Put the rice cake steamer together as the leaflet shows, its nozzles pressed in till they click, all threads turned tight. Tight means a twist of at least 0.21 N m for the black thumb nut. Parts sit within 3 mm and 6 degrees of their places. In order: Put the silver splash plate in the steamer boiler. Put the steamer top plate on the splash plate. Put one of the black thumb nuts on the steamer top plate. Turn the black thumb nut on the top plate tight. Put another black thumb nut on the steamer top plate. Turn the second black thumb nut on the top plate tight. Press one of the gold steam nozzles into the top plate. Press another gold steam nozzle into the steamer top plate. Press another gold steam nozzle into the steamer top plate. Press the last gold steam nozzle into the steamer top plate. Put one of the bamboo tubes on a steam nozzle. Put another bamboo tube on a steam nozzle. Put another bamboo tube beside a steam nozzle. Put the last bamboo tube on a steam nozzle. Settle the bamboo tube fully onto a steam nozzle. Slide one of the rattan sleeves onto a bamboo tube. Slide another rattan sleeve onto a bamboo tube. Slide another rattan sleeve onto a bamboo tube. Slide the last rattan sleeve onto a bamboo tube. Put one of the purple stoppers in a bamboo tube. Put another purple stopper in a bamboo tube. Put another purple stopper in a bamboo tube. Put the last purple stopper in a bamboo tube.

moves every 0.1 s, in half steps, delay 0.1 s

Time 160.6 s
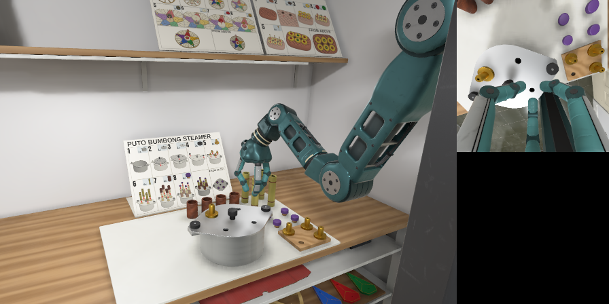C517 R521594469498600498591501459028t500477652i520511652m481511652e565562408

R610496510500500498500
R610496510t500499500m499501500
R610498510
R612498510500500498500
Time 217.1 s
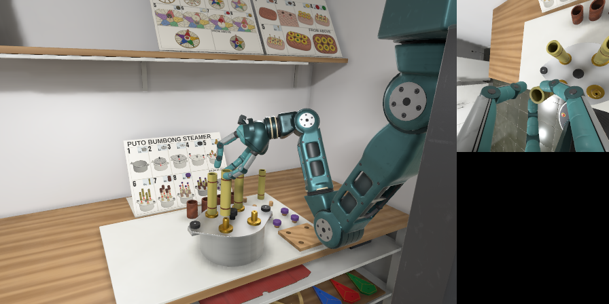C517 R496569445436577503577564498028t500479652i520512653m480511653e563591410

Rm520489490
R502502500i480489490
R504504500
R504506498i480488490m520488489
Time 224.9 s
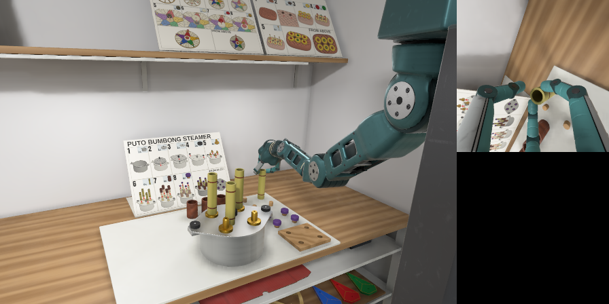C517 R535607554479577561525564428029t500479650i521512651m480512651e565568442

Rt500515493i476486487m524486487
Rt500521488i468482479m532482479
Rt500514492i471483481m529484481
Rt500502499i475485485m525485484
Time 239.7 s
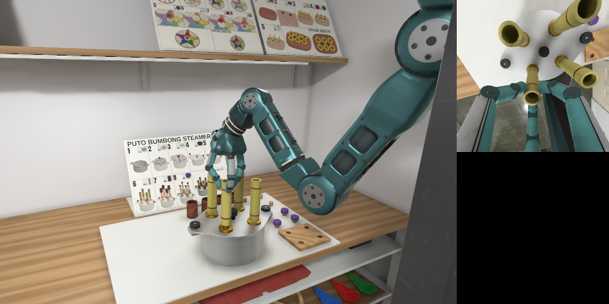C517 R498582445499600500594501466024t500479652i517510652m482511652e551567405

R500508500i488492494m510491495
R500504500t500510496i488492494m510490495
Ri488492494m510490495
Ri488492494m511490494
Rt500511495i486491493m512489493
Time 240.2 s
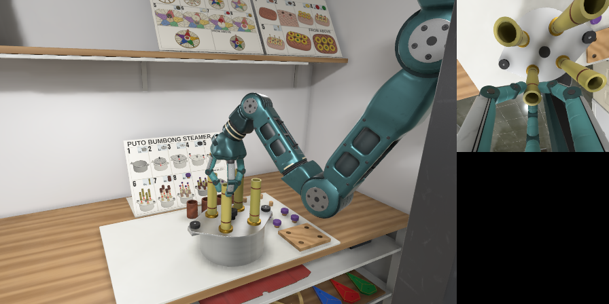C517 R498584445499600500594501466024t500479652i517510652m482511652e552568404

Rt500506498i493495497m506494497
Rt500500501i500500501m500500501
Rt500499500i501501500m499501500
Rt500498500i501501500m499501500
Rt500498499i502501499m498501499
R500500502t500497500i502501500m498501500
Rt500494500i506504500m495503500
R500498500t500495500
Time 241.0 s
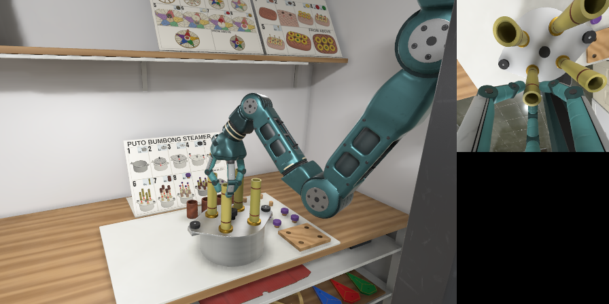C517 R498584445500600500594500466030t500476652i519511652m479512652e552568403

Rt500497500i505503500
hold
hold
hold
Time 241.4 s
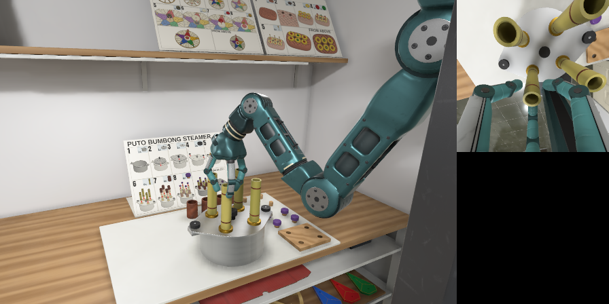C517 R498584445499600500594501466041t500471652i525514652m475515652e552568404

R500492500
R500476502
R501460512t500499500i501501500m499501500
R503448530500504500500
R506444553500510500500t500497500i503502500m497501500
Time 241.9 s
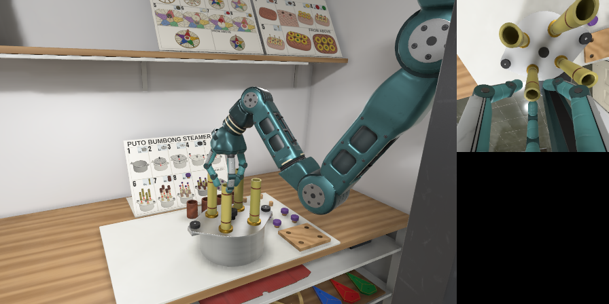C517 R498579446499600500594501466042t500471652i525515652m475515652e550566406

R508450575502514500500
R508458591502516502500t500496500i503502500m497502500
R509462598502516502500
R509468598504516502500t500497500i502501500m498501500
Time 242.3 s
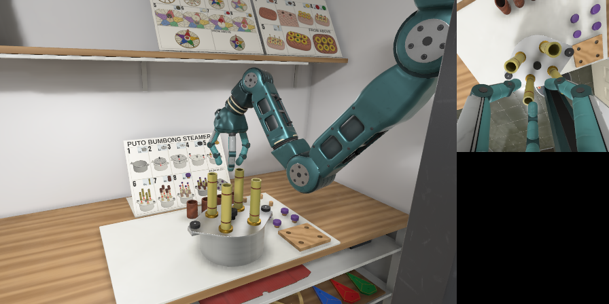C517 R499568462499600501590502457048t500468652i528516652m472516652e545558418

R511474600504518502500
R511482600504518502500
R509486602504518502500
R509492604504518502500
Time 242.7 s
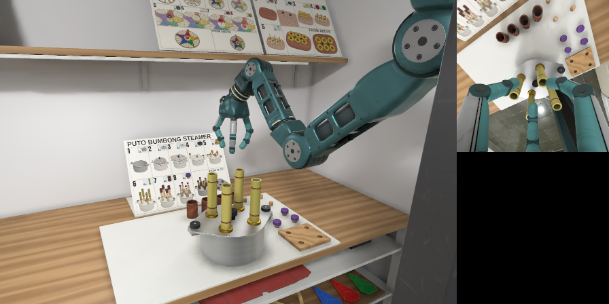C517 R502562483498600503584503446053t500465652i530517652m470517652e545548430

R511496604504520502500
R511502602506520503500
R509510602506518503500
R509518600506516503500
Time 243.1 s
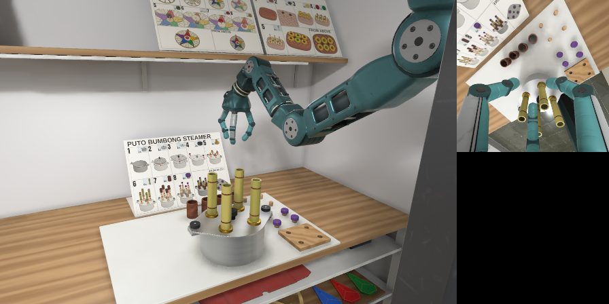C517 R504562506497600504575505434053t500465652i530517652m470517652e546537441

R508520595504516502500
R507518581504514502500
R504510557504510502500
R502506532504506500500
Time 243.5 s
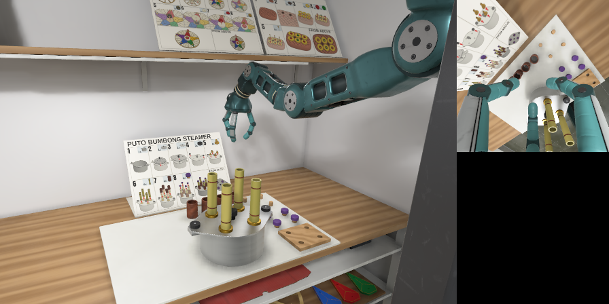C517 R506565526496600506567507426053t500465652i530517652m470517652e546521450

R499502512504502500500
hold
hold
hold
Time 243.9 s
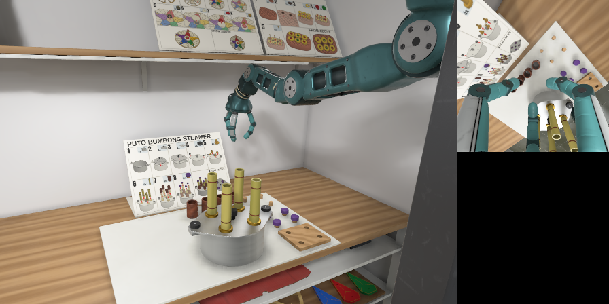C517 R506566530496600508565508425053t500465652i530517652m470517652e546515452

hold
hold
R500506500
R500516500e500516500
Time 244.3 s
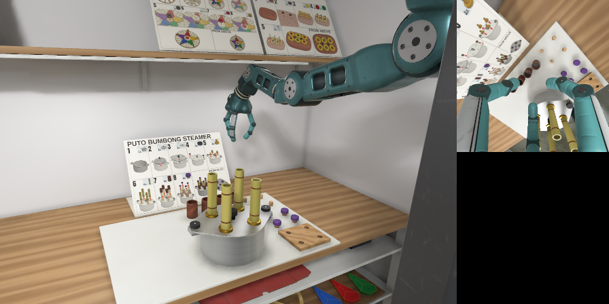C517 R506566531496600508565509425053t500465652i530517652m470517652e546515452

R500526500e500532500
R500534500e500540500
R500542500e500542500
R500552500e500544498
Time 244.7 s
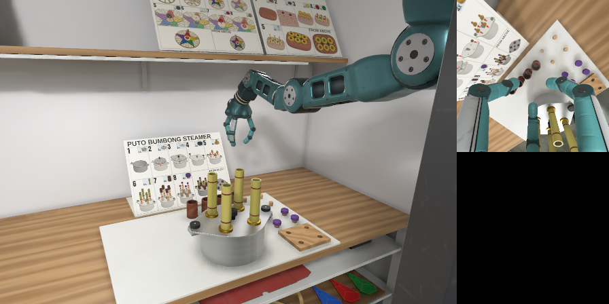C517 R506572530496600508565509425053t500465652i530517652m470517652e546521452

R500552500e500544500
R500548500e500544500
R500544500e500544500
R500542500e500544500
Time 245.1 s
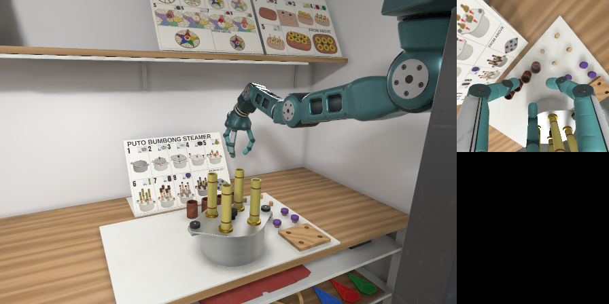C517 R506583530496600508565509425053t500465652i530517652m470517652e546531452

R500542500e500544500
R500544500e500544500
R500544500e500544500
R500542500e500544500
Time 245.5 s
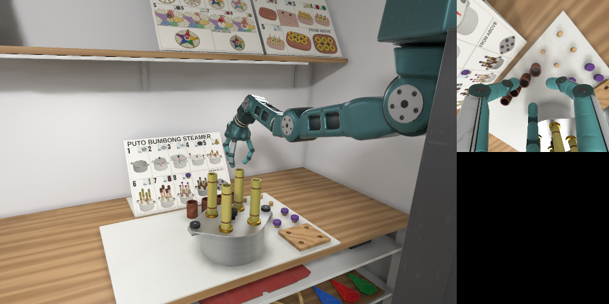C517 R506592530496600508565509425053t500465652i530517652m470517652e546540452

R500544500e500544500
R500544500e500544500
R500544500e500544500
R500542500e500544500
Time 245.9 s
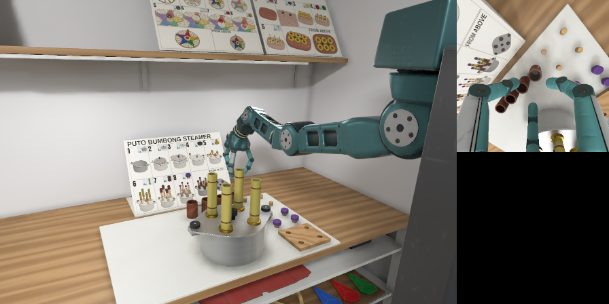C517 R506602530496600508565509425053t500465652i530517652m470517652e546550452

R502544500e500544500
R502544500e500544500
R500542500e500544500
R500536500e500544500
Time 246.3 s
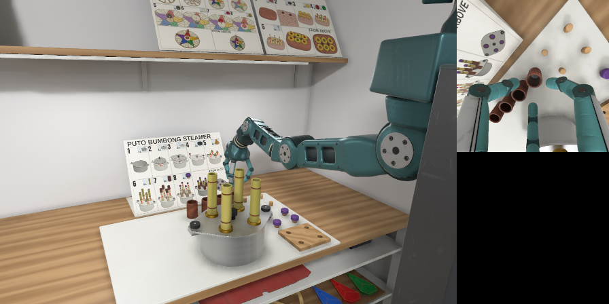C517 R506612531496600508565509425053t500465652i530517652m470517652e546560452

R500528500e500540500
R500518500e500526500
R500508500
hold
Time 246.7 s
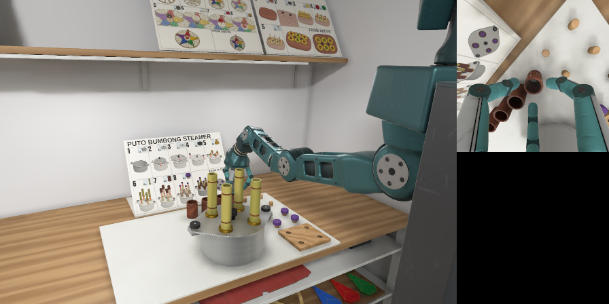C517 R506618531496600508565509425053t500465652i530517652m470517652e546568452

hold
hold
hold
hold
hold
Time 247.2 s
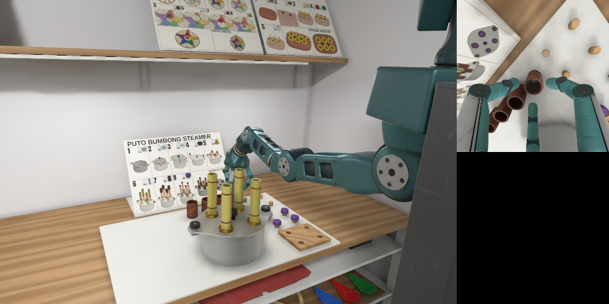C517 R506619531496600508565509425053t500465652i530517652m470517652e546568452

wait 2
R500508498
R498518498
R498530498
R500536500
R500534500500502500500
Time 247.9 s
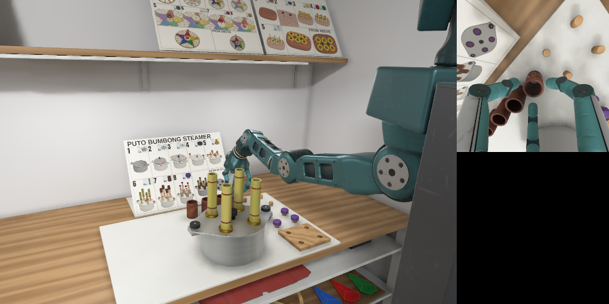C517 R506622530496600508565509425053t500465652i530517652m470517652e546569452

R500524500
hold
hold
R500500500
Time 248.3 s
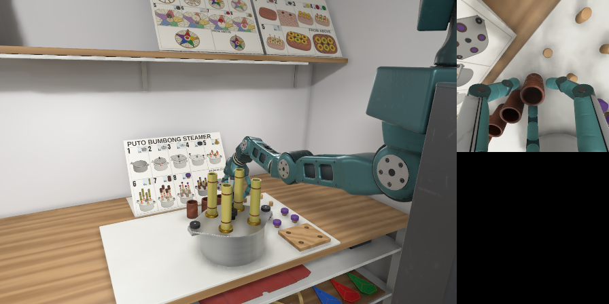C517 R506628530496600508565508424053t500465652i530517652m470517652e546569452

Rt500502500i498499500m502499500
Rt500508500i496498500m504498500
Rt500510500
Rt500504500i496498500m504498500
Rt500504500i496498500m504498500
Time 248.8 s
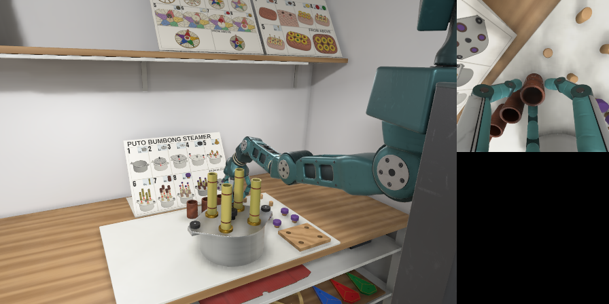C517 R506628530496600508565509424044t500471652i527516652m473516652e546570452

Ri496498500m504498500
Rt500501500i499500500m501499500
Rt500506498i492496497m508496497
Rt500512495i485491493m515491493
Rt500515494i481489491m519489491
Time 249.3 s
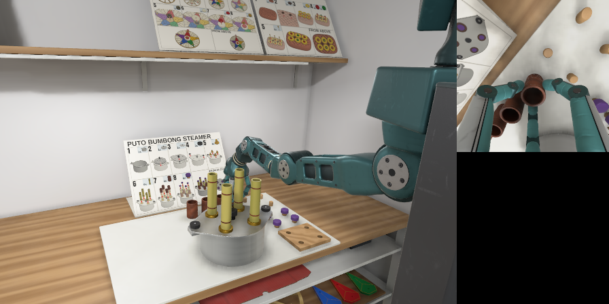C517 R506628530496600508565509424036t500475652i524514652m477514652e546570452

Rt500513495i483490492m517490492
Rt500512495i484491493m515491493
Rt500511495i485492493
Rt500510496i486492494m514492494
Ri487492494m513492494
hold
R500492500e500488502
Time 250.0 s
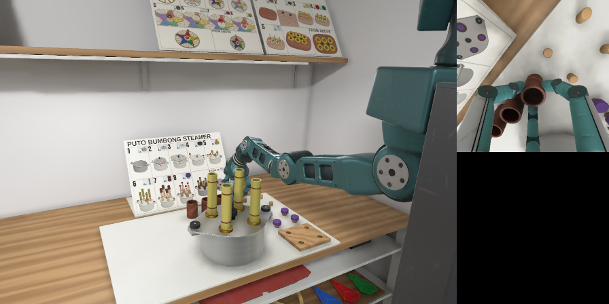C517 R506628530496600508565509424033t500476652i522513652m478513652e546570452

R500478500e500474502
R500464500e500462500
R502454500e500456500
R502444500e500454500
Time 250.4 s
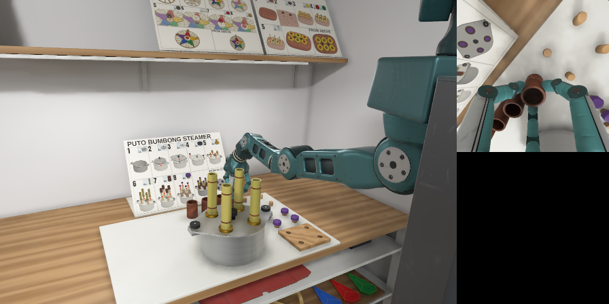C517 R506623530496600508565509424033t500476652i522513652m478513652e546565452

R500444500e500456500
R500450498e498458500
R500454498e500456500
R500456500e500454500
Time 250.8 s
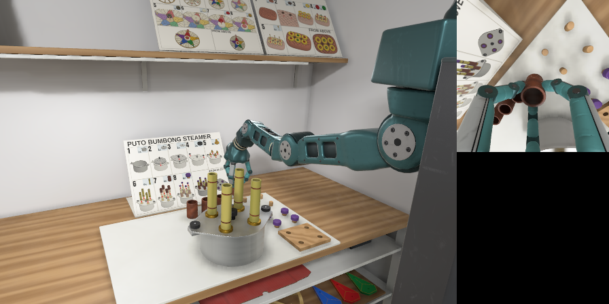C517 R506611530496600508565509424033t500476652i522513652m478513652e546555452

R500458500e500454500
R500458500e500454500
R500460500e500454500
R500470500e500456500
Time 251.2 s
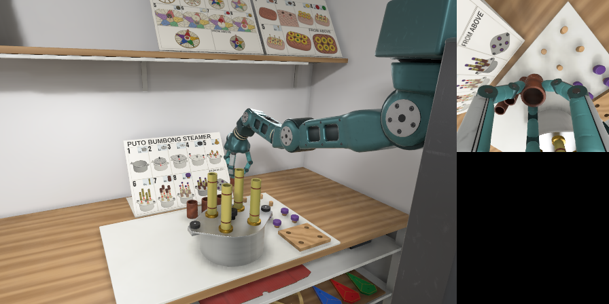C517 R506602530496600508565509424033t500476652i522513652m478513652e546545452

R500484500
hold
hold
hold
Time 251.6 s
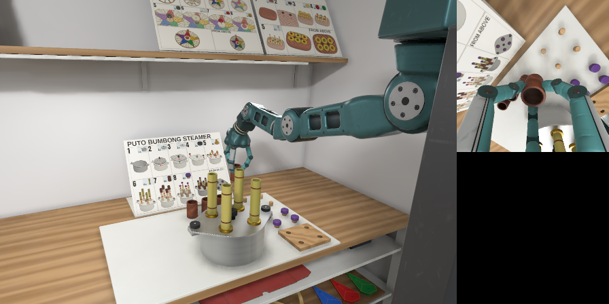C517 R506598530496600508565509424033t500476652i522513652m478513652e546539452

hold
R500496498
R497488490500498500500
R492478477500494500500
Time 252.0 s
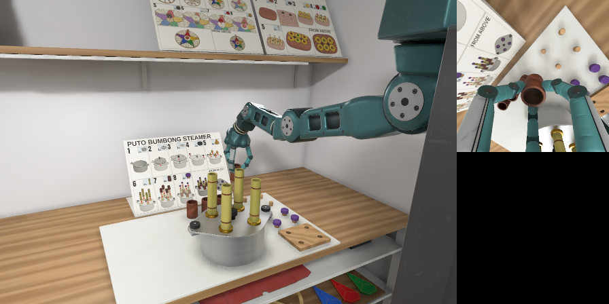C517 R506597530496600508565509424033t500476652i522513652m478513652e546540452

R486458458500490500500
R484444442500488498500
R481436432498486498500
R478434427498486500500
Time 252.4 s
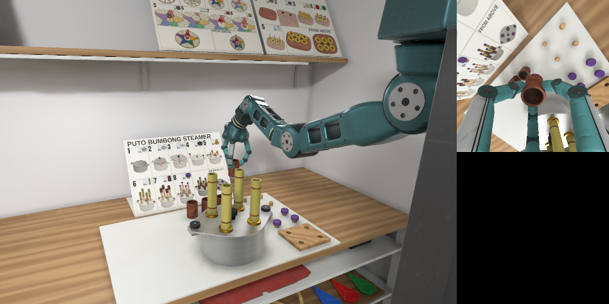C517 R503589522496600509569509429033t500476652i522513652m478513652e546550447

R476434425498484500500
R476440421498482500500
R477446419498482500500
R475450417498482500500
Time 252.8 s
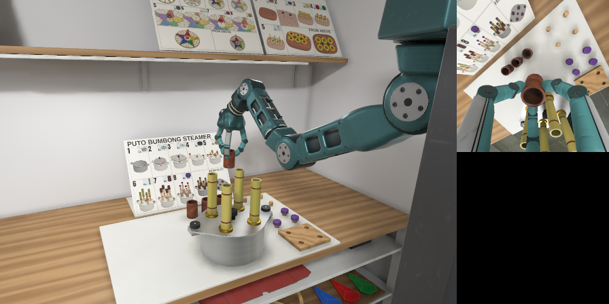C517 R498575506495600508577509437033t500476652i522513652m478513652e543556442

R471454412498480498500
R472458410498480498500
R472468408496480500500
R472478408496480500500
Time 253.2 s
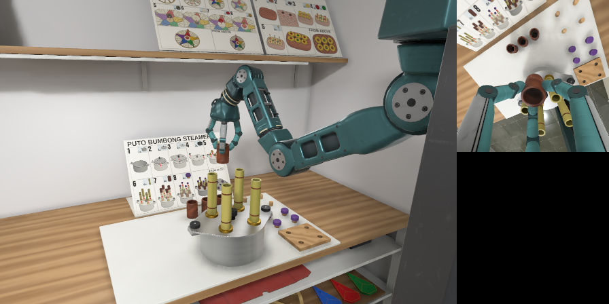C517 R493565487494600508585509449033t500476652i522513652m478513652e537558437

R475488417498482500500
R477496431498486500500
R485504456498490498500
R492510479
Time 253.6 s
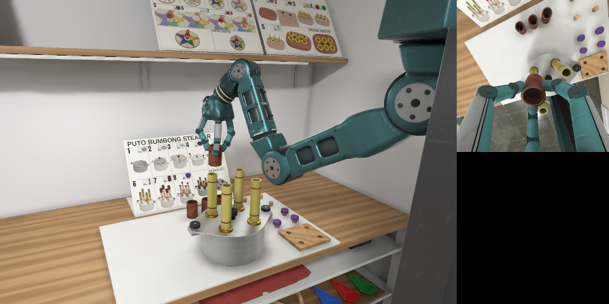C517 R487562469493600506591509460033t500476652i522513652m478513652e532561431

R497508494498498500500
hold
hold
hold
